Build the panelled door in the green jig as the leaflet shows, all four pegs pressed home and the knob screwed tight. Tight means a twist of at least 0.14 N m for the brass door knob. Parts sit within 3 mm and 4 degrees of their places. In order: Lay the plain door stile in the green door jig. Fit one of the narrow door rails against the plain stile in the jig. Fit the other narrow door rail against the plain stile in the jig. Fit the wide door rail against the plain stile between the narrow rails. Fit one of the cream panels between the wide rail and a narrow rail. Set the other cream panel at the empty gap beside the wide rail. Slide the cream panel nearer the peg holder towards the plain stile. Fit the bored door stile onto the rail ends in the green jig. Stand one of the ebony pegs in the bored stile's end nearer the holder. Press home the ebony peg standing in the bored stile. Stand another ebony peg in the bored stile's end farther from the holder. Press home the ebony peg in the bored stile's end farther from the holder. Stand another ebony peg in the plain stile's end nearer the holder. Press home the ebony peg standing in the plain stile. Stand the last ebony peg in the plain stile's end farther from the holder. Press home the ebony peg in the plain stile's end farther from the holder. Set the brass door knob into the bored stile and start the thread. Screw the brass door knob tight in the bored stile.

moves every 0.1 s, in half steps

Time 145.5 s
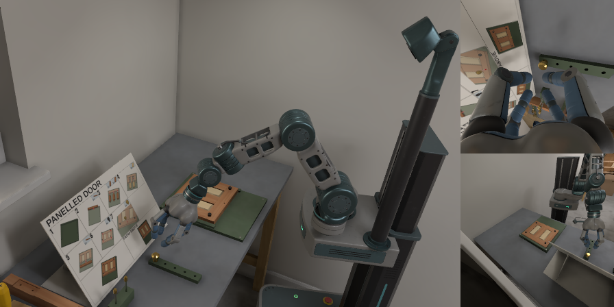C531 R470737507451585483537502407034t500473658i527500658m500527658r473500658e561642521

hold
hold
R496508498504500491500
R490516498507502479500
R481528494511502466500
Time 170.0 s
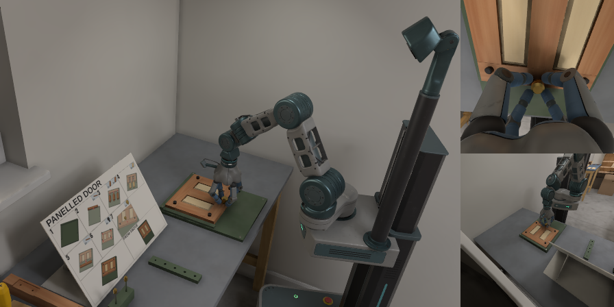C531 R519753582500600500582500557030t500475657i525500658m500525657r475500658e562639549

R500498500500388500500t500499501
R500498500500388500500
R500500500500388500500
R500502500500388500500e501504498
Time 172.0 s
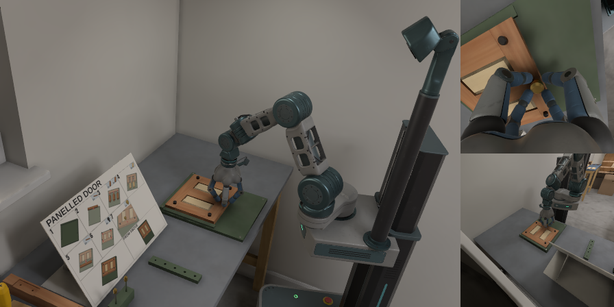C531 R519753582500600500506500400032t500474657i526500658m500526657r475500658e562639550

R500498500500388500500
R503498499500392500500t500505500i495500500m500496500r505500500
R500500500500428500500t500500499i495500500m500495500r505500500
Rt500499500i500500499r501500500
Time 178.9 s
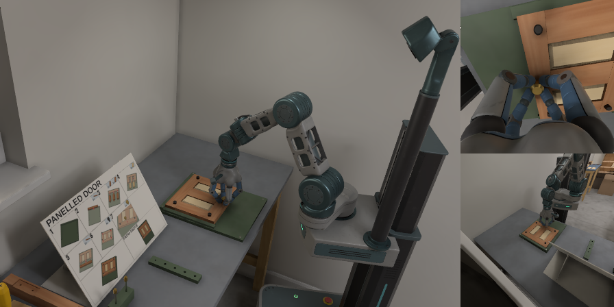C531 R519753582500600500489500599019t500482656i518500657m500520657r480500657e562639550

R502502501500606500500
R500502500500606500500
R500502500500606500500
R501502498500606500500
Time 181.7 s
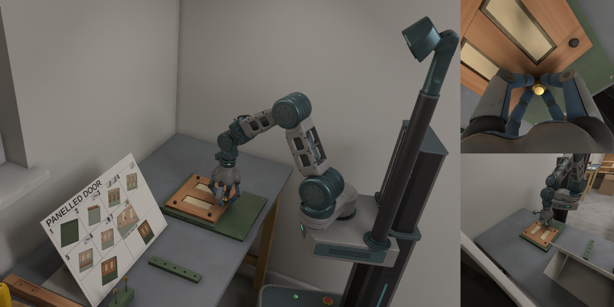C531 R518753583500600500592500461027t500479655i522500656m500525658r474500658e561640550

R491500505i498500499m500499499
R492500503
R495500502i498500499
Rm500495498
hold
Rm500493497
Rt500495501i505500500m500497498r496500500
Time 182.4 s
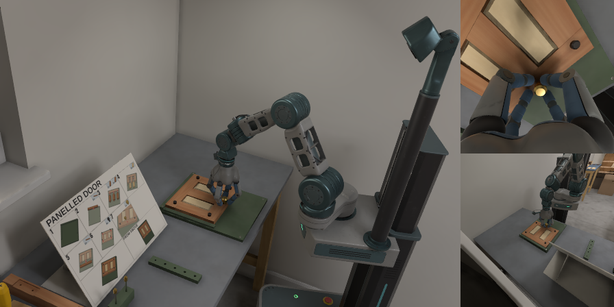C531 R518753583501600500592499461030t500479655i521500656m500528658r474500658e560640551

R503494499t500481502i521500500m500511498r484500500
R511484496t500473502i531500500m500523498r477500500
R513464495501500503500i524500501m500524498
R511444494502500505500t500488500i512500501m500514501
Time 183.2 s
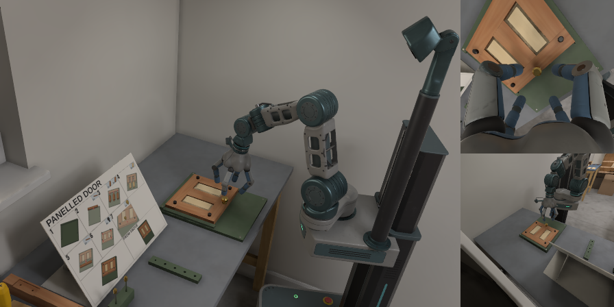C531 R523733581484599504591517462080t500451657i549500657m500550657r451500658e580630538

R522452490505500522500
R514470493504500515500
R505486498501500507500
hold
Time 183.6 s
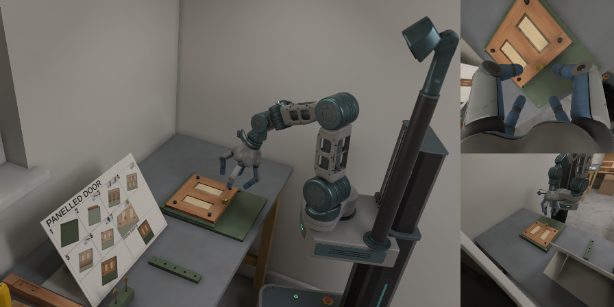C531 R526725579471595507588529462080t500451657i549500657m500550657r451500658e590628530

R499500502
hold
hold
hold
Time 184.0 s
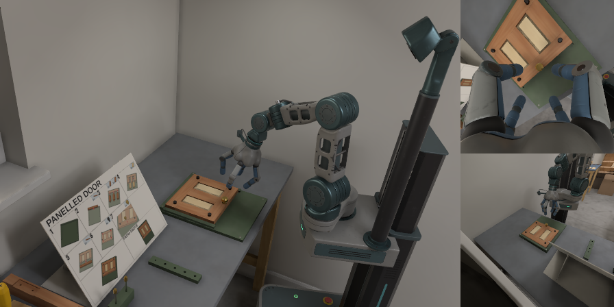C531 R526725579471596507588529462080t500451657i549500657m500550657r451500658e590628530

hold
hold
hold
hold
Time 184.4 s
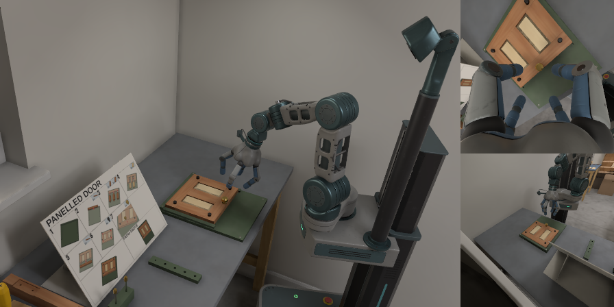C531 R526725579471596507588529462080t500451657i549500657m500550657r451500658e590628531

hold
hold
hold
hold
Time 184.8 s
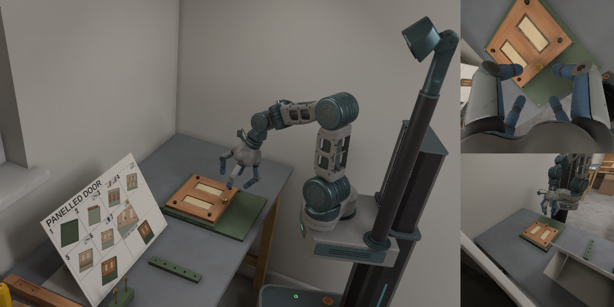C531 R526725579471596507588529462080t500451657i549500657m500550657r451500658e590628531

done
